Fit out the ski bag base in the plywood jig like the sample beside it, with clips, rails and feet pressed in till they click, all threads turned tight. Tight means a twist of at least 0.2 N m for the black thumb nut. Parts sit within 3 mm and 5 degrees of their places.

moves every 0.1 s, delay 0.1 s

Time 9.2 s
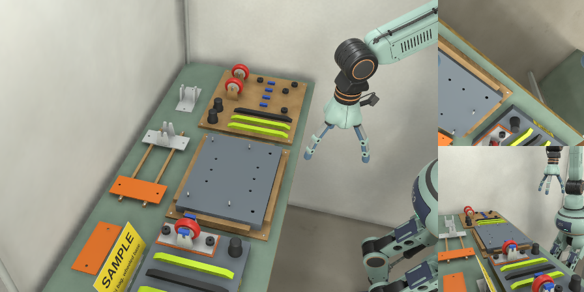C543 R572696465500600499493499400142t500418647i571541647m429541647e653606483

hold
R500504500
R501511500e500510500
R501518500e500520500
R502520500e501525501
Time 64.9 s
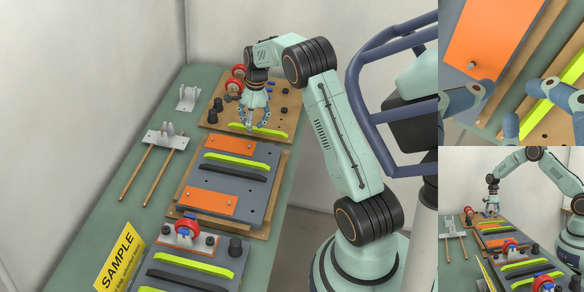C543 R526747548497600491528510596036t500474647i522513646m478513646e550645480

R513517530
R507515516
R503510506
R501508502
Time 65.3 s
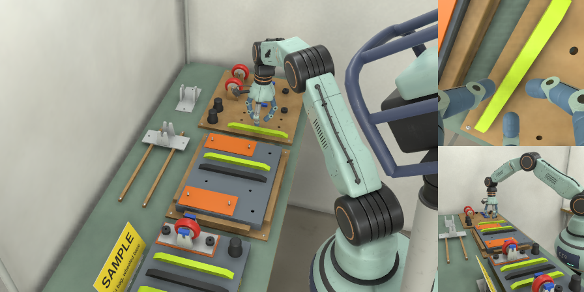C543 R533754562497599490529510595036t500474647i522513646m478513646e553657491

R500510500
R500508499
R500504500
hold
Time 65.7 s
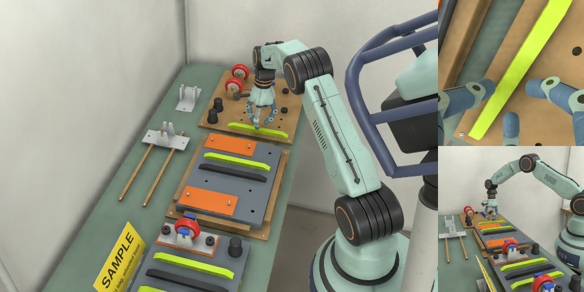C543 R533758563497600491529510595036t500474647i522513646m478513646e553658492

hold
R499501500
R498505500501500500500
R498510499502500499500
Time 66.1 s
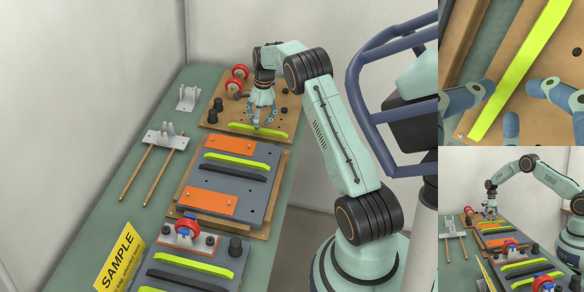C543 R533758563497600491529509595036t500474647i522513646m478513646e553659492

R499511499
R499509500
R500506500
R500503500
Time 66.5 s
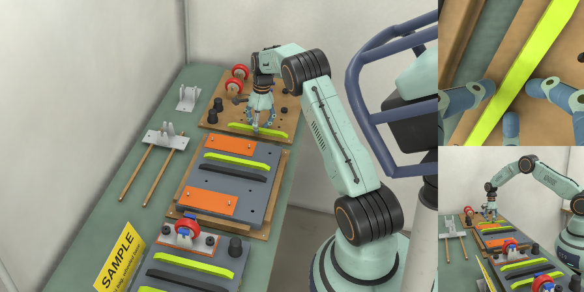C543 R532762563498600493529508595036t500474647i522513646m478513646e552660493

R500501500
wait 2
Rt500505500i496498500m504498500
hold
Rt500505500i496498500m504498500
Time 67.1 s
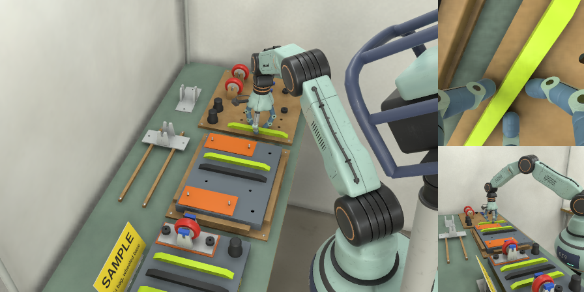C543 R533763563497600493529508595034t500475647i521512646m478513646e552660493

Rt500505500i496498500m504497500
Rt500501500i496497500m504497500
Rt500499500i500499500m504497500
Rm505497499
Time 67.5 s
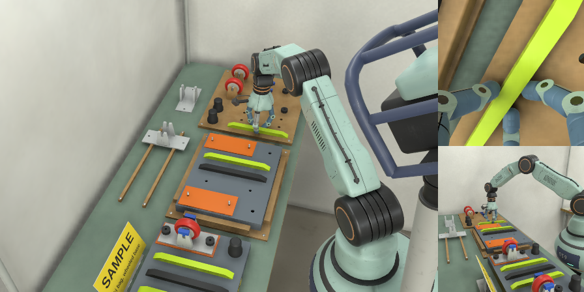C543 R533763563497600493529508595025t500478647i517510647m483510647e552660493

Rm505497499
Rm505497499
Rm505497500
Rm505496500
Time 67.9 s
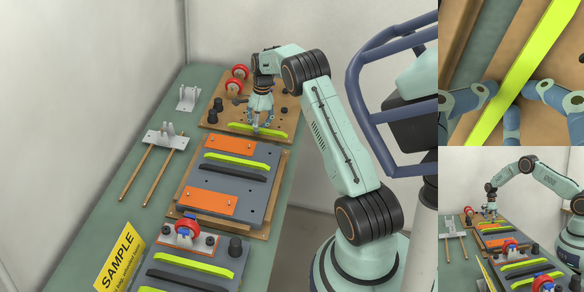C543 R533763563497600493529508595024t500477647i518510647m487509647e552660493

Rm505496499
Rm506495499
Rm506495499
Rm507494498
Rt500504499i497499499m505495497
Rt500509496i491496496m510492493
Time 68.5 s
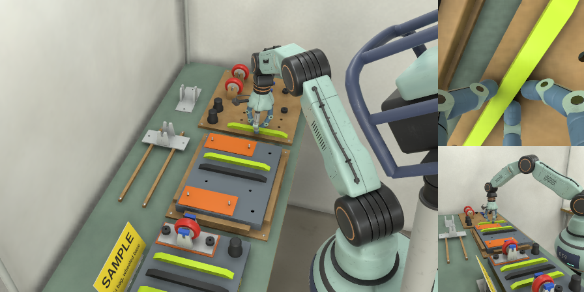C543 R533763563498600493529508595021t500476648i518510647m490507649e552660493

Rt500513495i487493494m515490490
R499497500t500513494i488493493m515489489
R499490500i493494496m512488491
R499484499i496495497m509488493
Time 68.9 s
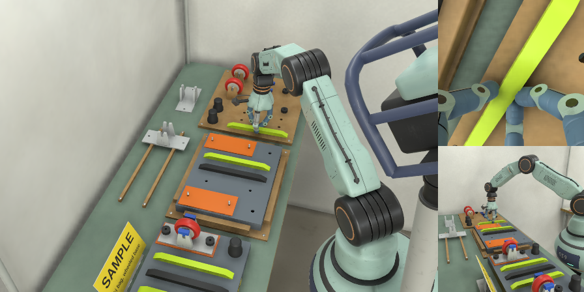C543 R533762563498600493529508595012t500478647i509507643m496507646e552660493

R499481497t500512495i496494497
R496478489
R491473477m507488493
R486473464
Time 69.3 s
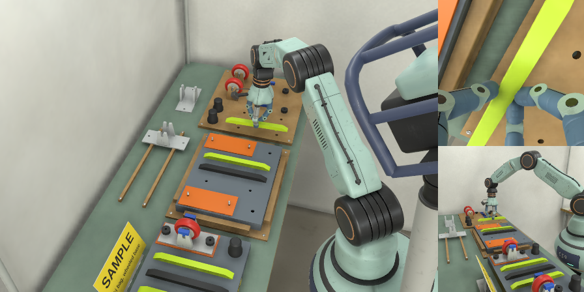C543 R531753559497600493529508595012t500478647i510507643m496507646e552655489

R483478455i496495498m506487494
R481483449
R480487446
R479492445499499500500i497494497m506486493
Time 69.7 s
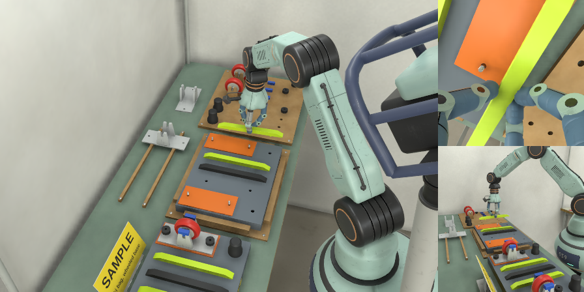C543 R524744539497600493529507596012t500478647i510507644m496507646e550640474

R479495445
R479498445
R479501445
R479505445t500514494i498495498m505486494
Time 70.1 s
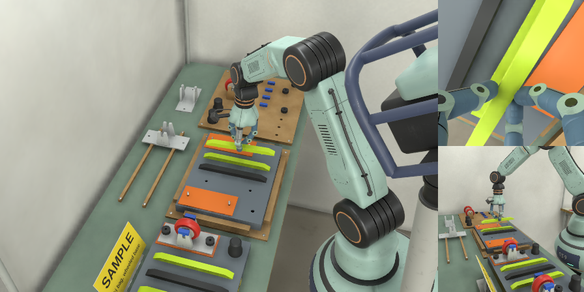C543 R514743515498600493528507596012t500478647i510506644m496506646e548630458

R480509448
R483512456
R489513472
R494511485
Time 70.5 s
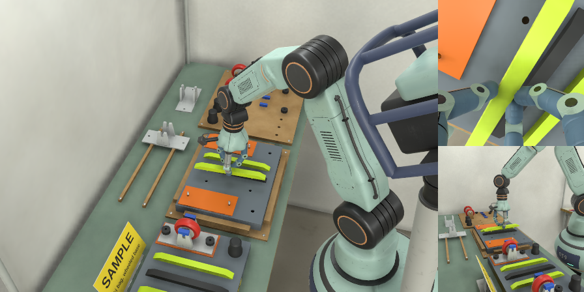C543 R506747494498600493528507596012t500478647i510506644m496506646e546626447

R498508495i499495498m504485494
R500507499
R500510500
R500509500
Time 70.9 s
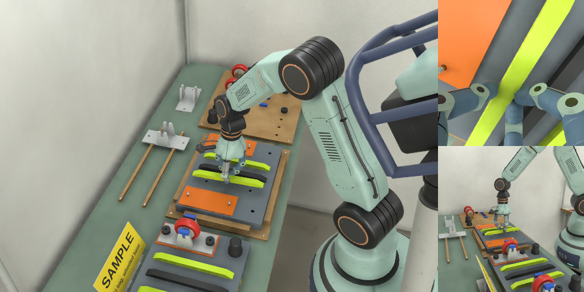C543 R506751491498600492528508596012t500478647i510506644m496506646e544627447

R500505500
hold
hold
Ri499494499m504486494
R501500500500501501500
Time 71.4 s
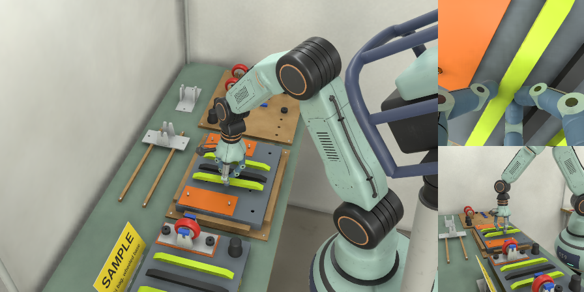C543 R506753491498600492528508596012t500478647i510506644m496506646e543628448

R502502500500502502500
R502503500501502502500
R501505500
R500505500
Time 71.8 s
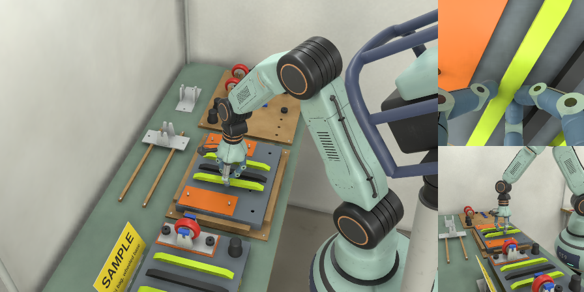C543 R506754491495600493530508595012t500478647i510506644m496506646e543628448

R500505500
R500504500
R500503500t500515493i500493498
R500502500
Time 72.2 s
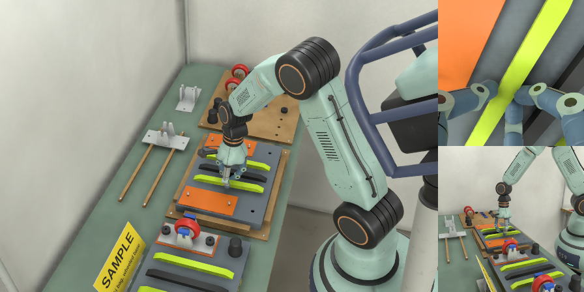C543 R506756491495600493530508595012t500477647i510506644m496506646e543628449

hold
hold
R500501500t500522489i495490495m508484491
R500503500t500533480i480482483m523476476
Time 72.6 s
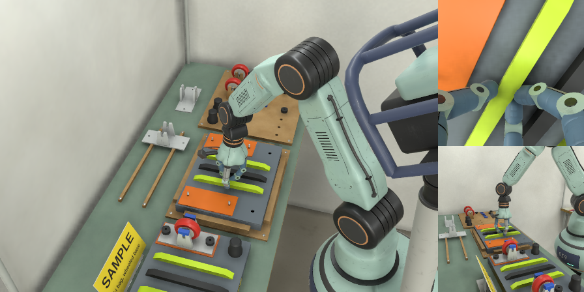C543 R506756491495600493530508595012t500477647i511506644m496506646e542629449

R500504500t500543467i468476465m535471456
R500506500t500543466i468476465m534471455
R500508500t500541469i470476466m533471456
R500509500t500540470i471475467
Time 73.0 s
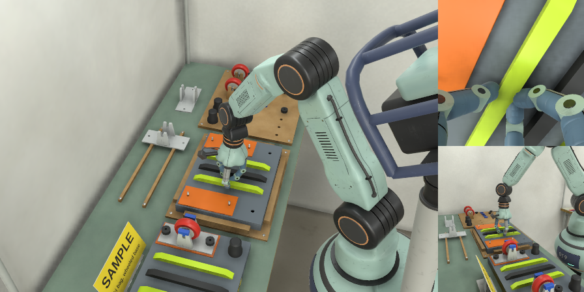C543 R506757491495600493530508595009t500480645i507507643m498506645e542629450

R500511500t500538473i466478462m537474451
R500513500
R500515500
R500517501t500538474i467478463m536474452
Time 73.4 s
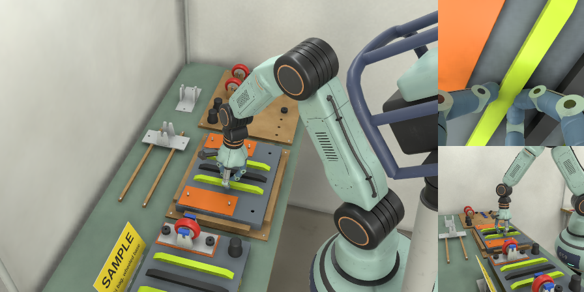C543 R506758491494600493530508595009t500480645i507507642m498507644e542629450

R500518501
R499500501m536474453
R499500501m536474454
Rm536473453
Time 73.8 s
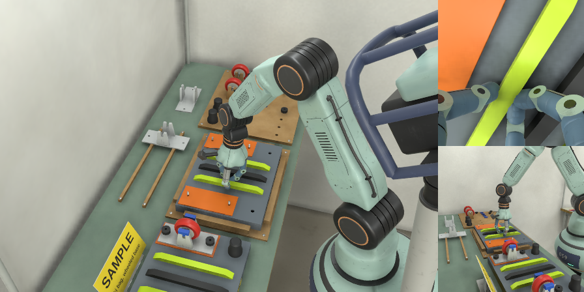C543 R506757491495600493531508595009t500479645i507507642m498507644e542629450

hold
hold
hold
R500500501500500500500
hold
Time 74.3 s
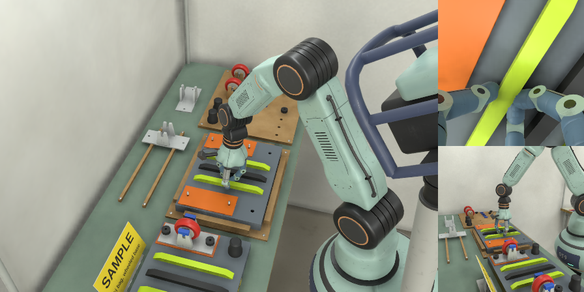C543 R506758491495600494531508595009t500479645i507507642m498507644e542629450

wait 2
R500500500
hold
Rm535473453
Ri468478463
R500500501500500500500t500529484i476483476m527479470
Rt500509496i494494494m507493493
Rt500499500i504501500m496501500
Rt500497500i506502501m494502501
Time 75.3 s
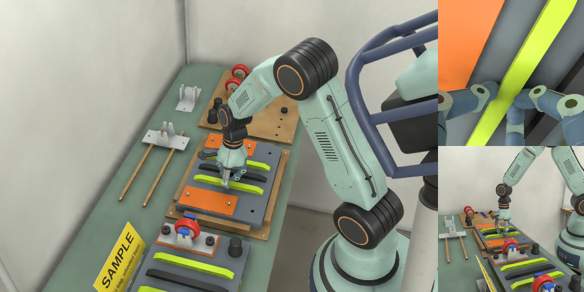C543 R506757491495600494531507595011t500478645i508507642m497507644e542629449

Rt500495500i509503501m491503501
Rt500493501i511504503m480507502
Rt500493501i510504503m481506502
Rt500498501i507503503m482505502
